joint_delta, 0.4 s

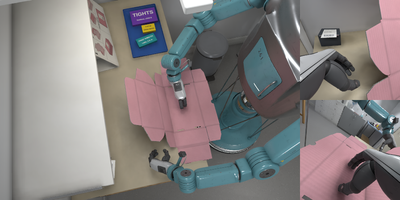R joints 46 23 -60 80 80 -65 -46, 419 -37 21, -17 5 -98, 7 100 4, 60, tips 15 9 124, 21 84 126, 4 84 125. L joints 42 22 -19 56 68 -59 2, 594 204 51, -16 -64 -75, -99 8 14, 25, tips 15 -20 125, 21 -62 125, 4 -58 125. Torso joints 349. Base. Camera 641 353 1135, -5 -35 -94, -98 21 -2

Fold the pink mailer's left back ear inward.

R495490496475496509484500t500500500i500500500m500500500 L487469481498491555392485t500491500i500508500m500508500 B500500500
